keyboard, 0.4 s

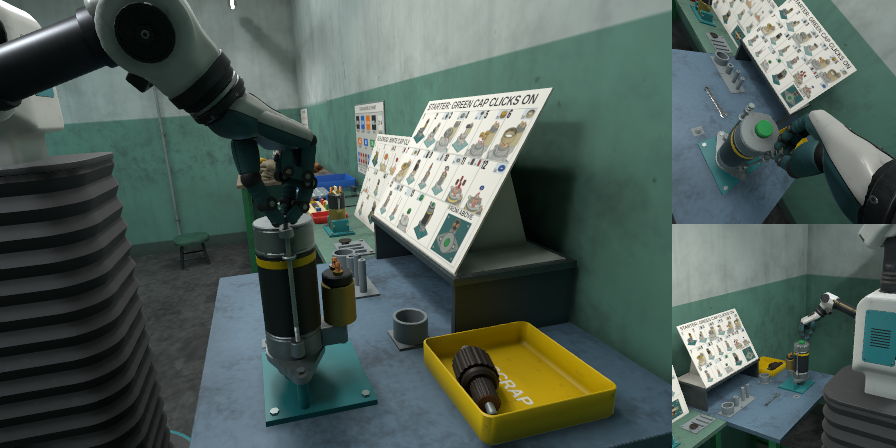R -70 105 464, 7 100 3, 74 -7 66, 0, tips 14 40 124, 24 55 125, 6 54 124, -10 43 56, -22 42 51. Base. Camera 361, -2 25 97, 100 7 0

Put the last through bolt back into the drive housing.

> a1 f2 w1 thumb 0 -1 1
